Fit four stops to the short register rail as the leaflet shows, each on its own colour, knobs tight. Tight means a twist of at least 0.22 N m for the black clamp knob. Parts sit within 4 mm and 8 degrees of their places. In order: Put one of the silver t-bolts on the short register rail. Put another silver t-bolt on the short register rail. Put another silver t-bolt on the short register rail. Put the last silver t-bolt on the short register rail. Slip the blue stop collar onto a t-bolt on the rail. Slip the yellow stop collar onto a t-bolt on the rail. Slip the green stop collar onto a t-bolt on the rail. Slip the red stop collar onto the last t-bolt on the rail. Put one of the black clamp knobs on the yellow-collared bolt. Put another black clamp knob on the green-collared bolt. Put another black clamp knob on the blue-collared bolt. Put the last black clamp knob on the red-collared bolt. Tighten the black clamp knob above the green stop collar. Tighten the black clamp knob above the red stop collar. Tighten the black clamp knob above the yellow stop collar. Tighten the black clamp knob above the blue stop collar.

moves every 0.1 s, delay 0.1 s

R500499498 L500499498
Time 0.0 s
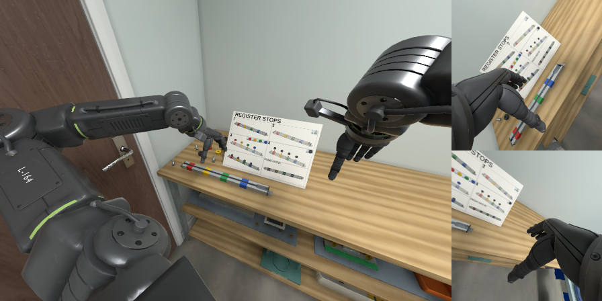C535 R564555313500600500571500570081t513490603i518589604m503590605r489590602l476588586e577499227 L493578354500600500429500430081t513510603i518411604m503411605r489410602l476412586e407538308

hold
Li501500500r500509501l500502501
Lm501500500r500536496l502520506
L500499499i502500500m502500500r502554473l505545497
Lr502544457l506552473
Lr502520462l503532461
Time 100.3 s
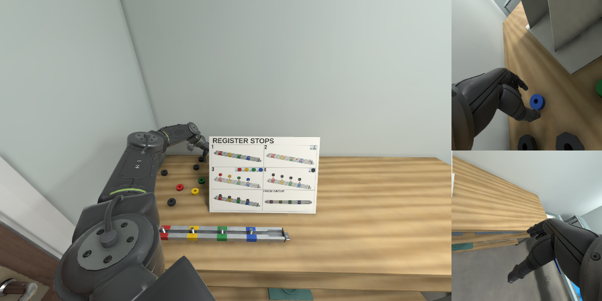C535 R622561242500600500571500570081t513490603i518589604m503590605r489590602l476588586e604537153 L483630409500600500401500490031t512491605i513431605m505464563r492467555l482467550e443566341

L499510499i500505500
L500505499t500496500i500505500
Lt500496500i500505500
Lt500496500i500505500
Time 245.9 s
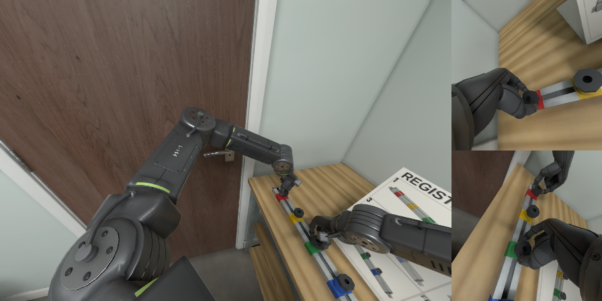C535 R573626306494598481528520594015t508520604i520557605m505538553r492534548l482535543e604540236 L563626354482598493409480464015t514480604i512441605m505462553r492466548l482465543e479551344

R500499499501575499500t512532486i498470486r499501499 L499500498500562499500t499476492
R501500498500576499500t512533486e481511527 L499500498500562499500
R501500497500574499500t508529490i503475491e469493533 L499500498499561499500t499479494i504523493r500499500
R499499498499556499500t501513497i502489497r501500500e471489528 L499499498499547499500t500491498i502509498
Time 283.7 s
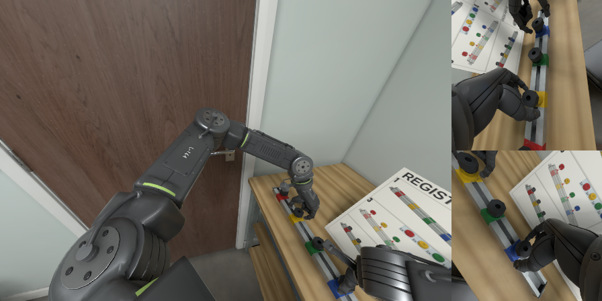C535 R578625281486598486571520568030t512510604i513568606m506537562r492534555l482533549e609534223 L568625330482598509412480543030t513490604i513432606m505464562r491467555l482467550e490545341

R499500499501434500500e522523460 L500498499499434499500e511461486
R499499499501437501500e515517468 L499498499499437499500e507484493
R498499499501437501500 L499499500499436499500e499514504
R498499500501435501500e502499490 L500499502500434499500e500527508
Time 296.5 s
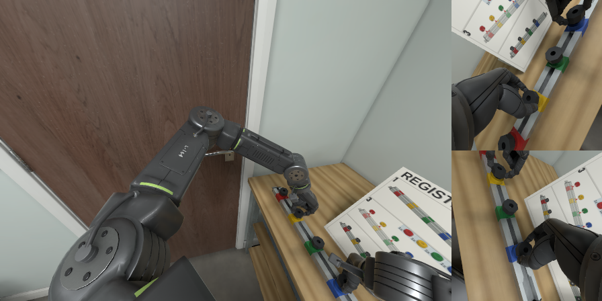C535 R578626282483598489578520559016t510519604i512558605m505538553r492535548l482534543e612544222 L568625330482598509410480540015t515479604i512441605m506462553r491465547l482465543e486551343

R500499498499574498500t508526491i504477492r499501499l500501500e458459553 L497500498499569500500
R500499498499572498500t506521494i503481495e467479541 L497500498498567500500t499480493i504522493r500499500e528521492
R499499498499554499500t502508499i501492499r500501500 L497500498498550500500t499492498i501508498
R498499499499531499500t499499500i500499500r501499501l500499500e488497515 L499500498499529500500t501500500i500499500r500501500
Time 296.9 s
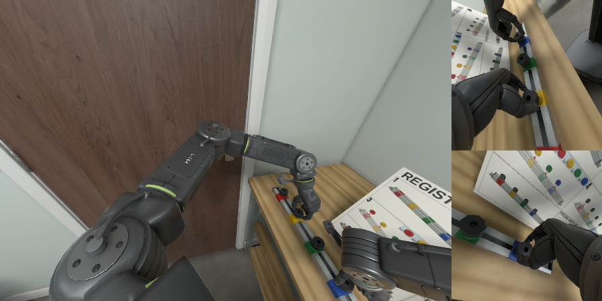C535 R579625281481598504597519484016t510520604i512560605m505538553r491536547l482535543e601534236 L568625330493598517462481590016t514480604i512441605m506462553r491464547l482465543e493559341

Rt500498500i500500499 Lt501501500i500499500r500501500
R498500499499504500500t500498500i500501500 Lt500501500i500498500
Rt500498500i500501500 Lt500502500i500498500
Rt500495500i500504500m500500501l500500501 Lt500505500i500495500m500500501r500500501l500500501
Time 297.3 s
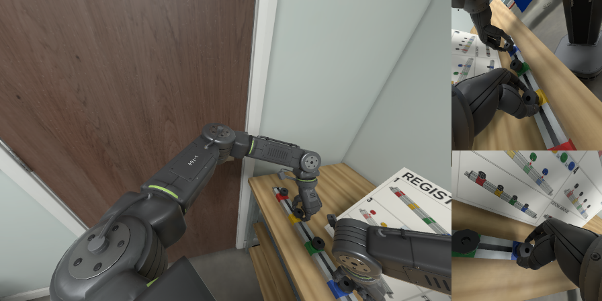C535 R578625281482598505595519474020t510517604i512562605m505538553r492535548l481534543e599533237 L568625329495598518471482594020t515482604i512438605m506462553r491465547l482465543e495559340

Rt502492500i501509500m500499505r499500502l501499503 L500499499500500500500t499509500i500492500m500501504r500500503l501502502
Rm500498506r499499505 Lt498507500i500495500m500501506r500501503l500502504
R499499499t502496500i501504500m500499506r500499504l501499505 L499499499t498504500i501498500m500501506r500501506l500501503
R499499499500497500500t501499500i500499500m500500505r500500502 L499499499500498500500m500500505
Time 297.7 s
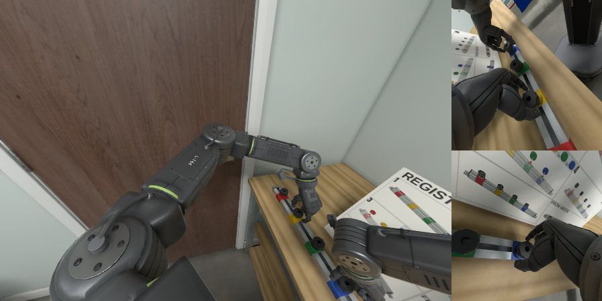C535 R578625281482598505595519474031t512510604i513570605m505536559r492534552l482533547e599533238 L568625329495598518471482594030t514490604i512432605m506464559r492466551l482467546e495559340

R500499497500478500500r500500502l500500503 L500499499500480500500t499500500l500499503
R501500496500455500500e508491484 L501499500500457500500m500500502r500500502e483489506
R500500496500437500500r500500502l500500501e512489476 L501499500500440500500l500500501
R498499498500428501500r500500502e524505465 L500499500500433500500l500500501
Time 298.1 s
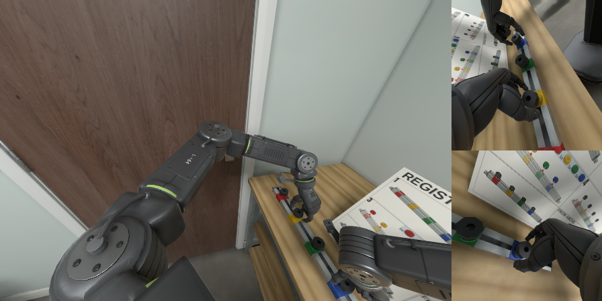C535 R578626281481598499598519504030t512510604i512568605m505536562r492534554l482533549e600532235 L568626330489598516445481582030t513490604i513432605m506464562r492466555l482466549e492558341

R497499499500426501500e534523454 L500499500499431500500
R499499500500426500500e536531449 L501499500499430499500
R500500500501427500500e528526453 L501499499499431499500l501501501e501474496
R500499500501428500500e520520459 L500498499499432499500e503490498
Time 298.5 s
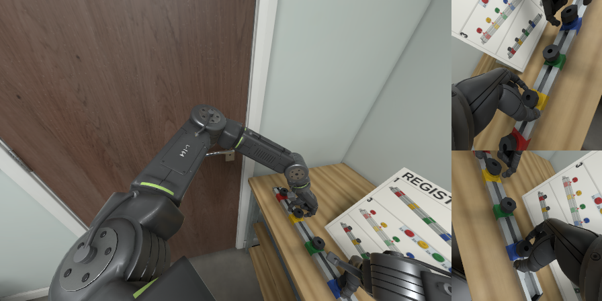C535 R578625281490598483553520583030t512510604i512568605m505536562r492534555l482533550e611538219 L568626330480598502402480508030t513490604i513432605m506464562r492466555l482467549e488544341

R498499499501429501500e515517466 L499498500499433499500
R497499500501429501500 L499498502500433499500
R498499500501430501500e505510489 L500499502501433499500
R499499500502431501500e505520495 L500499502501434500500
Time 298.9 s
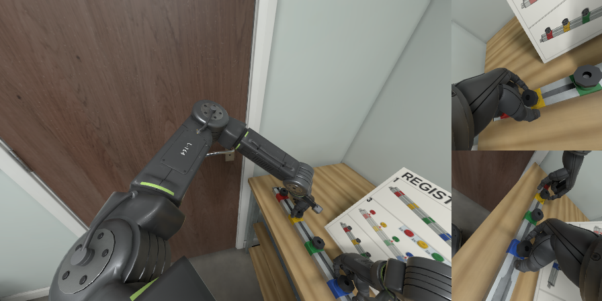C535 R578626280504598479484521596030t512510604i512568605m505536562r492534555l482533550e615541211 L568625330484598488419480445030t513490604i513432605m506464562r492466555l482467550e489544341

R499499500501431502500 L499499501501434500500e532500488
R498499499501429502500 L498499500500433500500e535498485
R498499498501426502500 L497499499500431501500e540488478
R497498498501425502500 L497499499500430501500e544481471
